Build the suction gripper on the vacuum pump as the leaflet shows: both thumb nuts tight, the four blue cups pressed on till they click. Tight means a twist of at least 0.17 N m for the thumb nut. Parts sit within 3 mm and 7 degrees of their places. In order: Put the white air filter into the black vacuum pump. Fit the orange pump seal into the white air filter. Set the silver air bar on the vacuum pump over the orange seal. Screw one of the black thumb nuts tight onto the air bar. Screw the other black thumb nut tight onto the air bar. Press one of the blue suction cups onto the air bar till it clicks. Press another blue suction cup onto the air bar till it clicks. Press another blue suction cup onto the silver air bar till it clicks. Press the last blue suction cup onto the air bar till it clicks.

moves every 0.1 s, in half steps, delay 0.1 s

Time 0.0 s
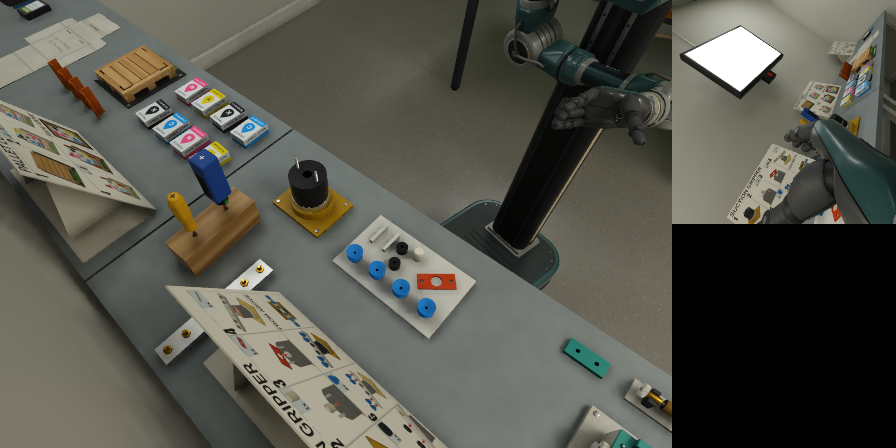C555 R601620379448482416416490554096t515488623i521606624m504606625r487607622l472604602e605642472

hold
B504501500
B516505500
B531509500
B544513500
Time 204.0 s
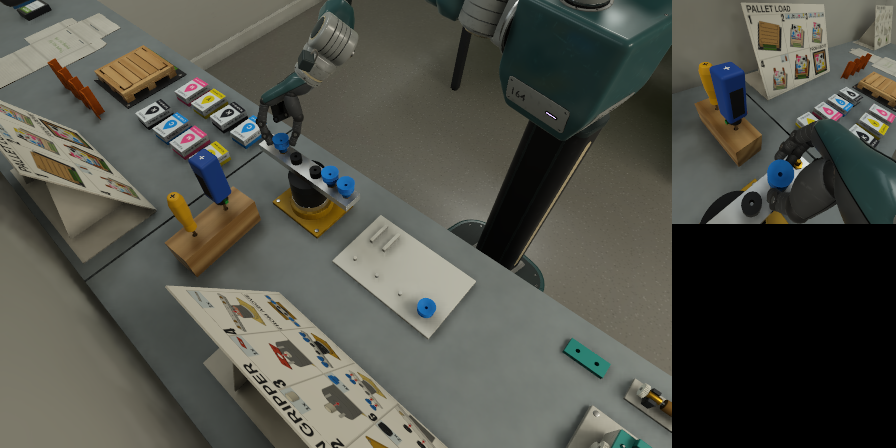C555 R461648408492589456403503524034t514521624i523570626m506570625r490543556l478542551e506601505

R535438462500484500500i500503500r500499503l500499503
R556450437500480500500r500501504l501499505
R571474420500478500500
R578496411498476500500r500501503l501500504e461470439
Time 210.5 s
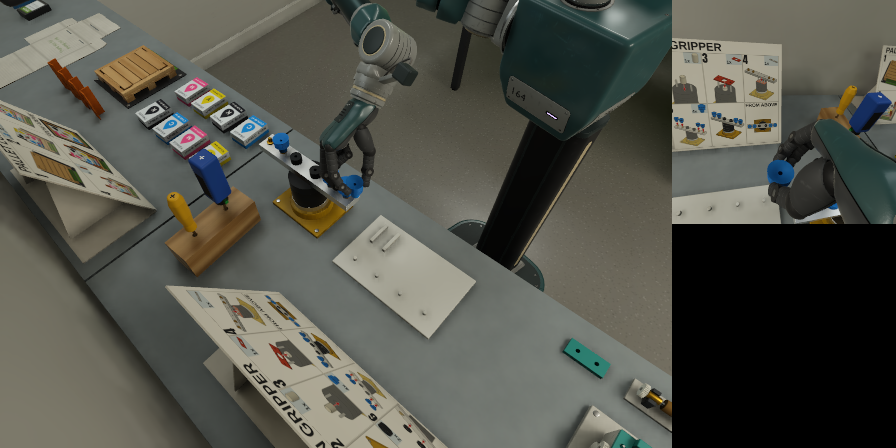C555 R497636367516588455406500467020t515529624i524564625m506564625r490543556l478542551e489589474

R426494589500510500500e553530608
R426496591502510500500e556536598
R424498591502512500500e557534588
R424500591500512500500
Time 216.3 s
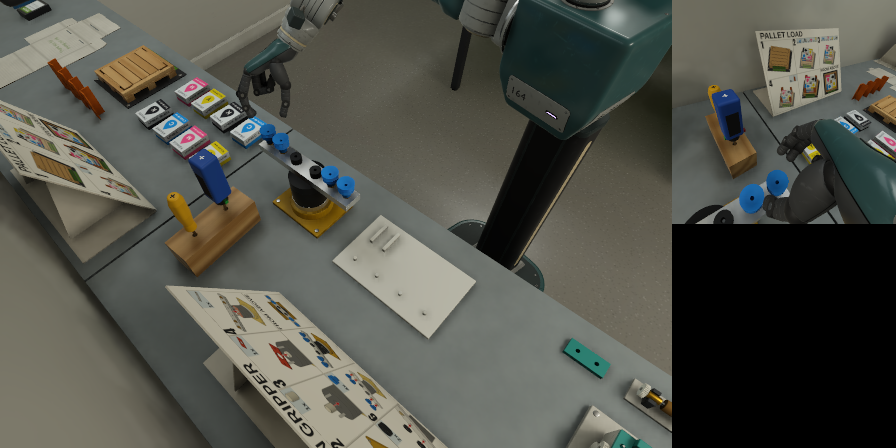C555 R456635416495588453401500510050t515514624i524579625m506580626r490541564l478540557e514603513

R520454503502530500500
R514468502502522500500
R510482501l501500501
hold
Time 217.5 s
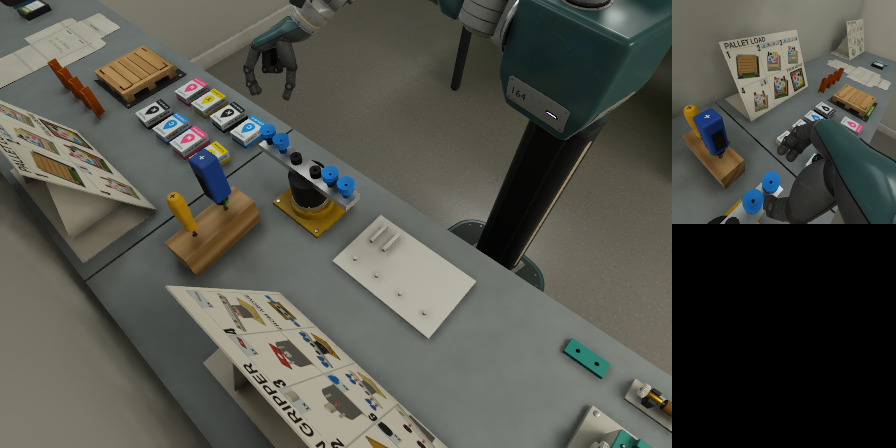C555 R460625417485589456406500533050t515514624i524579625m506580626r490540566l479539559e510600509

done
